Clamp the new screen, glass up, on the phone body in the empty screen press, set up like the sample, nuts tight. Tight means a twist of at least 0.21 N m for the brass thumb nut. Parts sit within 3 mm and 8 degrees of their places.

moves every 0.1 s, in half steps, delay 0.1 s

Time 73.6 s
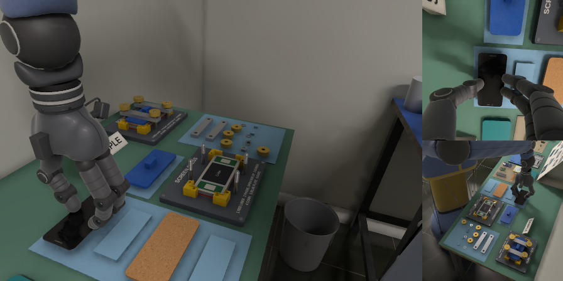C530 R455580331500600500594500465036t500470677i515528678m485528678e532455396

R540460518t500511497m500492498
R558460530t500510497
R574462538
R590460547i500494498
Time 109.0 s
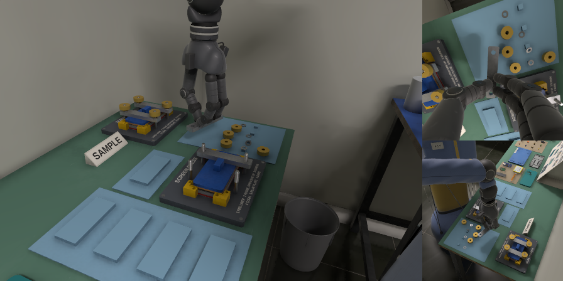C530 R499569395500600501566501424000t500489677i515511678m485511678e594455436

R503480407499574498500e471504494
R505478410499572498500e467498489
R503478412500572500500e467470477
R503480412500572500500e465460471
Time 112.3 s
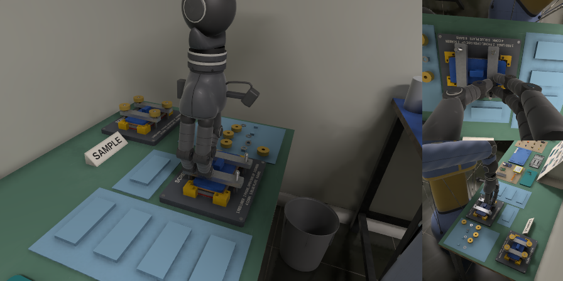C530 R501574354500600500465500406000t500489676i515511678m485511678e572451426

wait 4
R500500497t500514493i500489495m500488495
Rt500507496i500495497m500494497
Rt500499499i500501499m500501499
R500496497t500496500i500504500m500504500
R499488498t500495501m500504500
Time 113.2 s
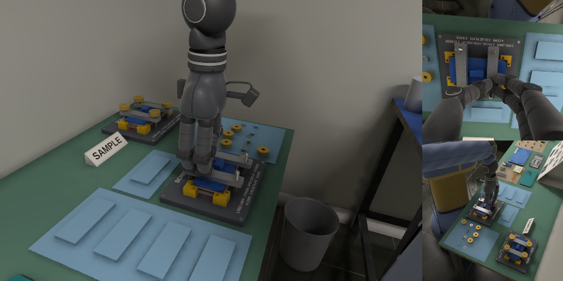C530 R501574354500600500465500406002t500488676i515512677m485512678e572451426

R499480498t500496501
R499468498
R503458500
R515462514
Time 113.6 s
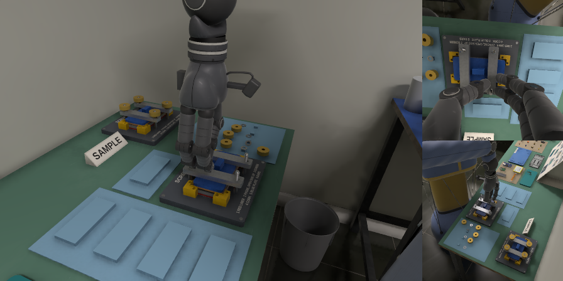C530 R501568354500600500465500406008t500484677i515515678m485515678e575448426

R526474530
R529486534
R523494528
R512500514e519496506
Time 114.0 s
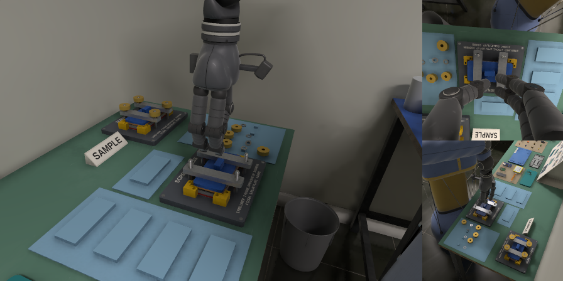C530 R507564361499600499465499406008t500484677i515515678m485515678e584446429

Re506496501
R499498496503500500500
hold
hold
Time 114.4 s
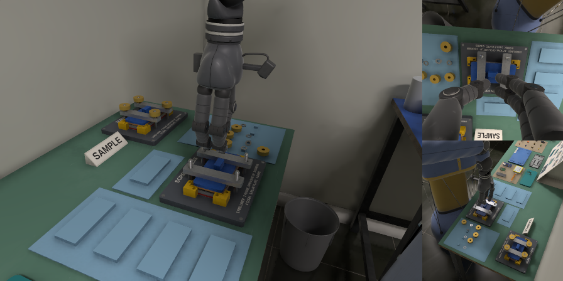C530 R507565361499600500465500406008t500484677i515515678m485515678e584445429

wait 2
R499498498t500497501i500504501m500504501
Rt500478507i500522506m500522506
Rt500456507i500543506m500543506
Rt500436501i500562501m500562501
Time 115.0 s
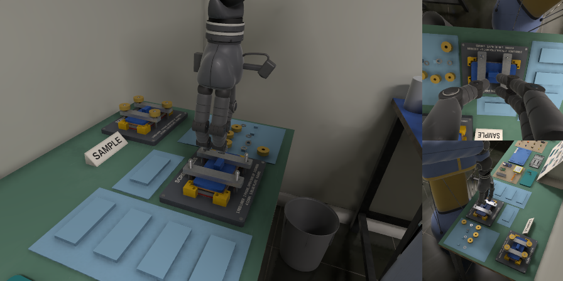C530 R507565362499600500465500406031t500472681i515526682m485526682e584445429

Rt500445494i500556495m500556495
Rm500537493
Rt500484495i500517495m500517495
Rt500494498
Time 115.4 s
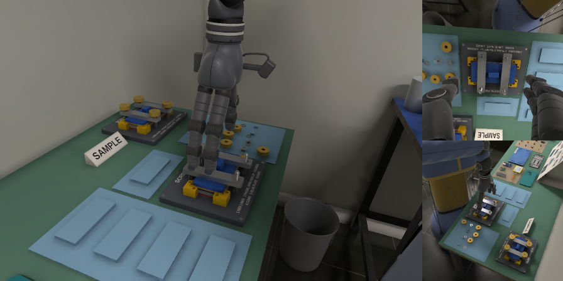C530 R507565362499600500465500406152t500412678i515587680m485587679e584445429

hold
R504498502t500508500i500493500m500492500
R510498510500496500500t500512500i500489500m500489500
R519498520497484500500i500489499m500489499
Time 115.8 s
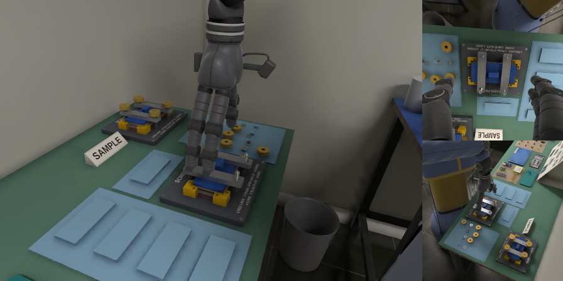C530 R508565362499600500465500406151t500412678i515586679m485585679e586445430

R528498532496468501500t500509499i500490499m500490499
R533498540496450501500t500507499i500490499m500490499
R538498547493434500500t500506499i500488500m500488500e574500521
R539498548493426500500t500506500i500488500m500488500
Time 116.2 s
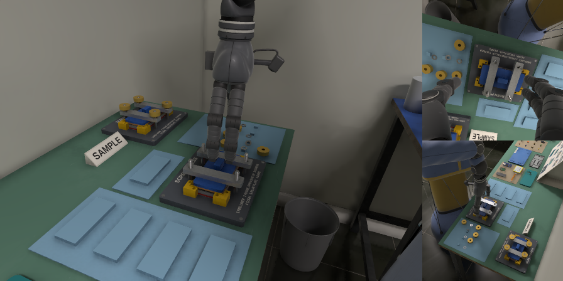C530 R515565370500600497494497400124t500425677i515572678m485571678e599446434

R540498550493422497500t500507500i500487500m500487500
R538498549493422497500t500508500i500488500m500488500
R538498549494420495500t500508500i500488500m500488500e542490504
R540498550494420495500t500509500i500495500m500495500e532482497
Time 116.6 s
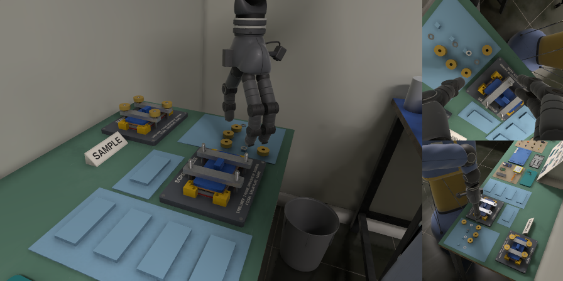C530 R522565379503600492543491410105t500431677i515559678m485558678e609445436

R542502549495418493500t500509500i500495500m500495500e521480495
R540510550497416492500t500510500i500497500m500497500e509482496
R538518547498418494500t500510500e497480490
R530528535500430493500t500504500i500494500m500494500e481466480
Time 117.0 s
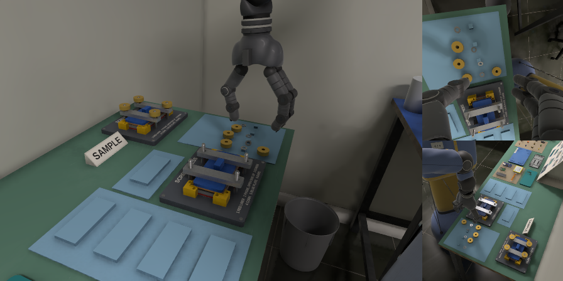C530 R531566391513599492586485451087t500442677i515551678m485551678e614441435

R521536522501448494500i500499500m500499500e471470479
R509532509502468496500t500506500i500495500m500495500e475492493
R503526500502486499500t500502500i500502500m500502500e484510502
R500514497
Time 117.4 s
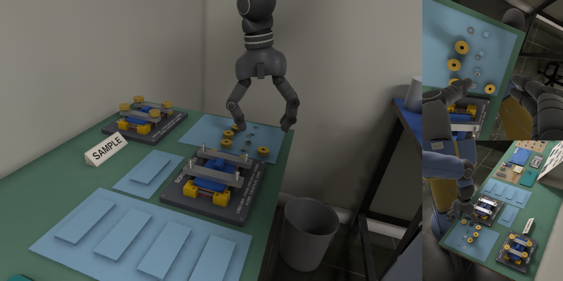C530 R536574397519598498598481489076t500449677i515547678m485547678e609437432

hold
Ri500501500m500501500
hold
R499500498
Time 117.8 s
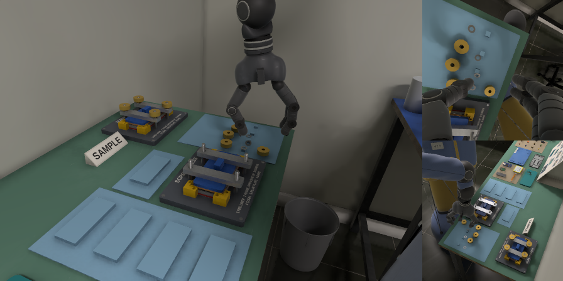C530 R537575397519598499598481490078t500449677i515549678m485549678e608437432

R499508498
R500516500
R500522497
R500524497
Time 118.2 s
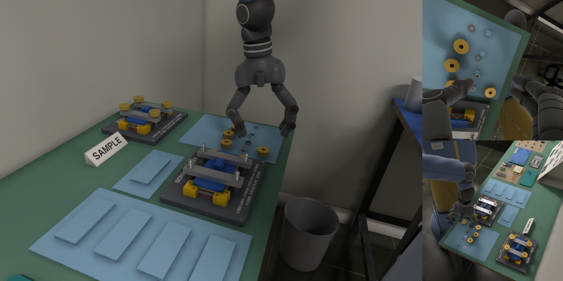C530 R537577397519598499598481490078t500449677i515549678m485549678e608439433

R499518498
R499512498
R505506497
R512502496
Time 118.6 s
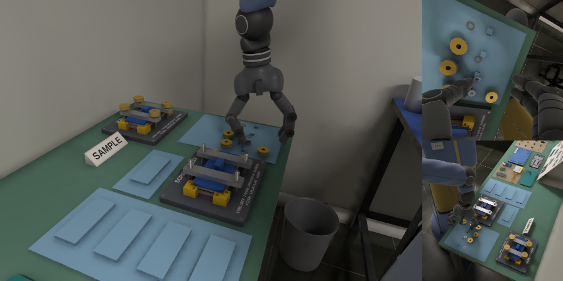C530 R537581397519598499598481490078t500449677i515549678m485549678e606442434

R515498497
R517498496t500501500
R515498494
R517498496
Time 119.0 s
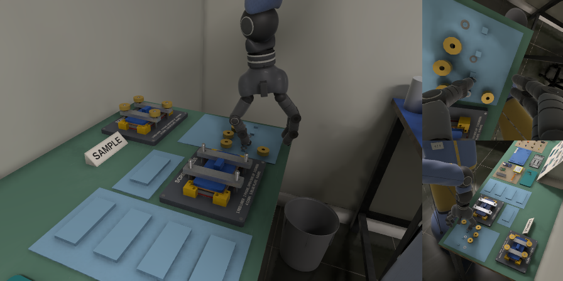C530 R539582397518598499598482490079t500448677i515549678m485549678e609442435

R516498498
R514498500t500501500
R514498502
R515498504e513498501
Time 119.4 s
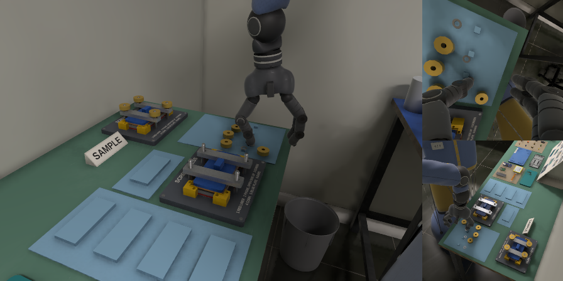C530 R543582397518598499598482490079t500448677i515549678m485549678e612442435

R514500502t500501500
R514500500
R516498498t500505500
R516498498
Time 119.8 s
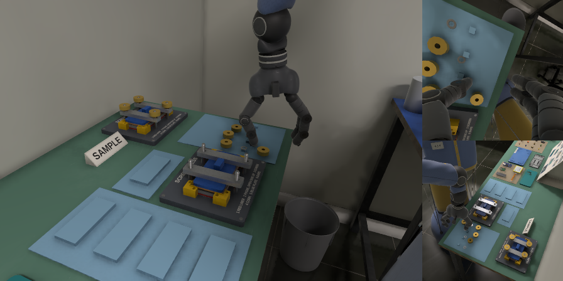C530 R546582397518598499598482490080t500447677i515549678m485549678e616442436

R515498497t500503500
R517498496
R515498494
R514498495
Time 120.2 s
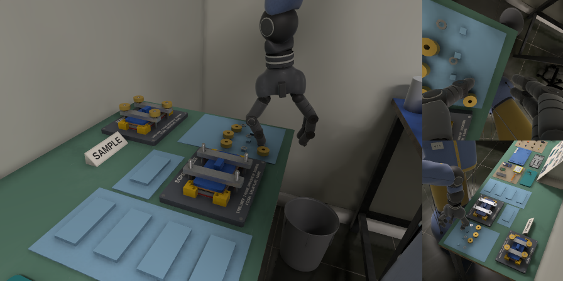C530 R550582397518598499598482490077t500450677i515549678m485549678e619442436

R513498498
R513498498
Rt500500499
R500494497t500499500
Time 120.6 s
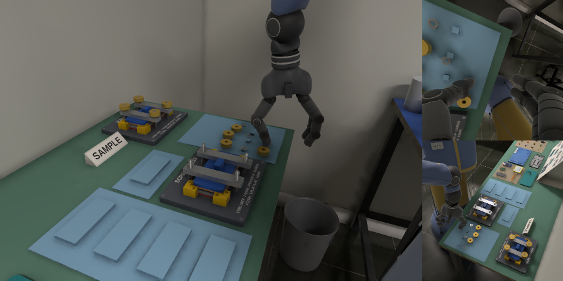C530 R552582397518598499598482490077t500450677i515549678m485549678e621442436

R494488502
R486480508500504500500
R474478516500514500500
R465478523500522500500e492494496
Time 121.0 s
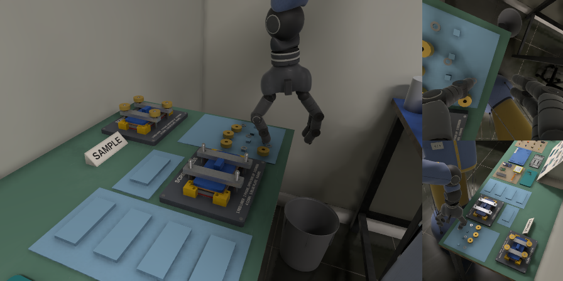C530 R551579398518598498597482487077t500449677i515549678m485549678e621440436

R458480530500528500500
R458482530500528500500
R466488524500522500500
R474490519500514500500
